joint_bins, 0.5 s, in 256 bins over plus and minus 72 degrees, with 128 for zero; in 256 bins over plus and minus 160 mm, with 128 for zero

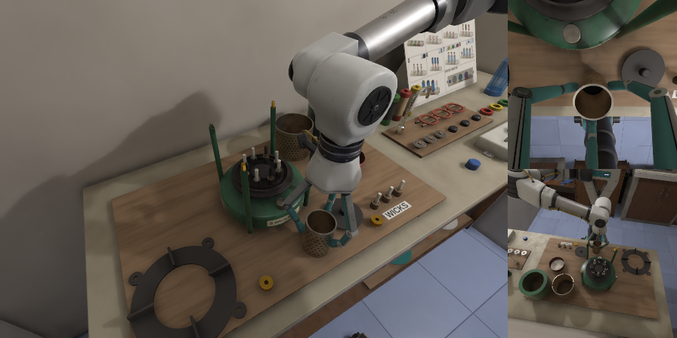R joints 107 20 -107 113 -83 74 30, 376 38 883, 0 0 -100, -50 -87 0, 54, tips 0 -32 199, 30 17 199, -29 17 199. Torso joints 304. Camera 182 271 1322, 65 -32 -69, -48 -88 -5

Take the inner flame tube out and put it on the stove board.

131 128 129 128 131 129 125 89 128 117 130 143 137 131 113 136 131 128
